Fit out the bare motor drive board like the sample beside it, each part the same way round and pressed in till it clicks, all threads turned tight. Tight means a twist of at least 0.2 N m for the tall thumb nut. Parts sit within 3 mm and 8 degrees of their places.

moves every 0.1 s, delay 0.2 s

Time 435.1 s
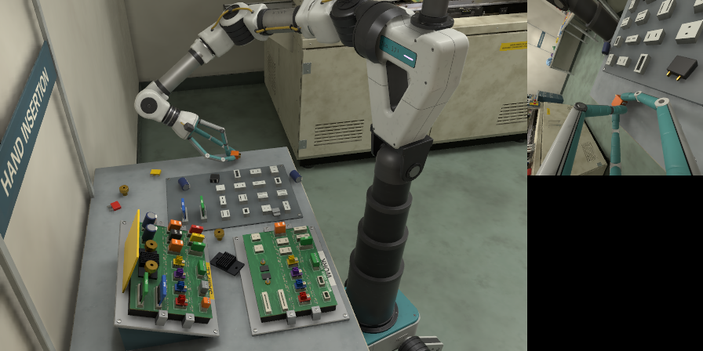C538 R474714558582557499443582501027t500519687i518509700m484511700e482630601

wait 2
R513491494496498502500
R526483487491496505500
R545479477484493509500
R559479469478490512500
R567480462475487515500
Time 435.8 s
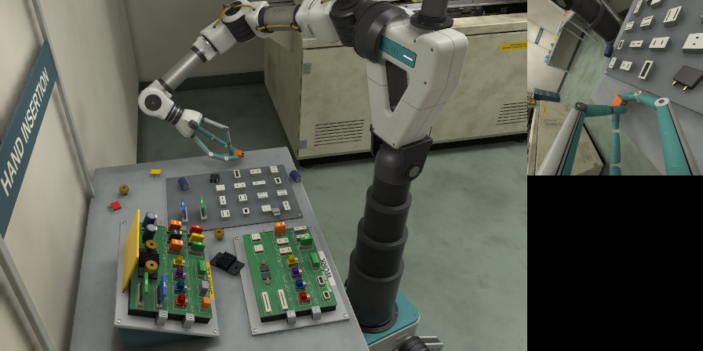C538 R478712556580560498440580495027t500519687i518509700m484511700e484628604

R569481458473486516500
R567481455472485517500
R563482454472484517500
R557482454473483518500
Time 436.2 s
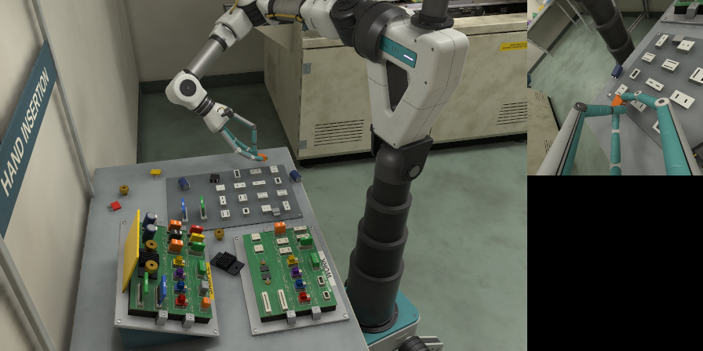C538 R498707544571570491431564466027t500519687i518509700m484511700e494621616

R552482453474482518500
R545482452476482519500
R540483451477482520500
R534483450477481521500
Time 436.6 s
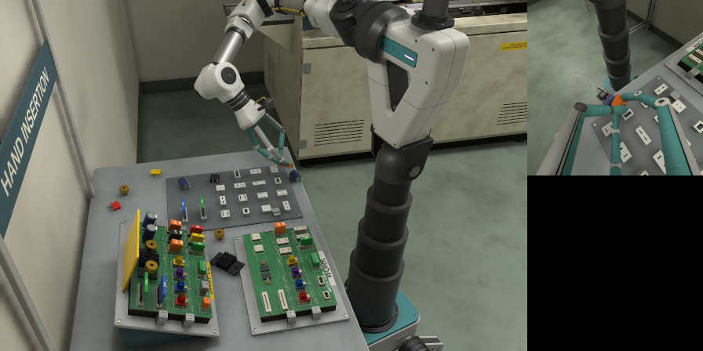C538 R515702529558579481431536437027t500519687i518509700m484511700e500617622

R529483450478481521500e489503491
R522483448479480522500e481507485
R515484447480480522500e475509479
R508484446481480523500e470511471
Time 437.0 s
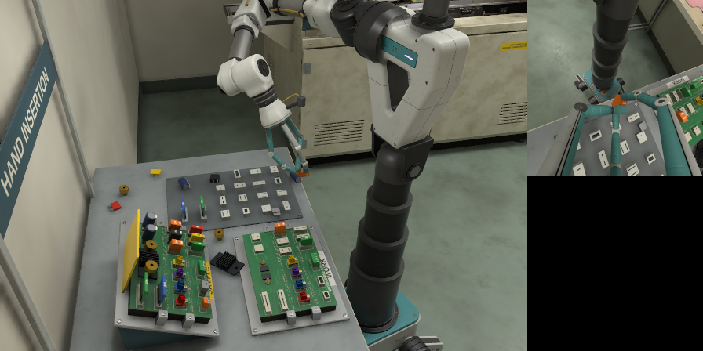C538 R525698513544585472442503419027t500519687i518509700m484511700e498618620

R502484445483480524500e466513465
R495484444484480525500e464512459
R489484442485479525500
R481486440486479526500
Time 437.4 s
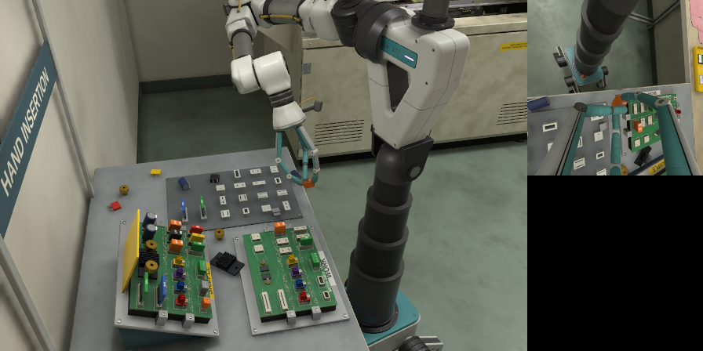C538 R526693495529588462464473410027t500519687i518509700m484511700e488622610

R474489439487480526500
R468499439488482524500
R465513442491485520500
R473528451494490514500
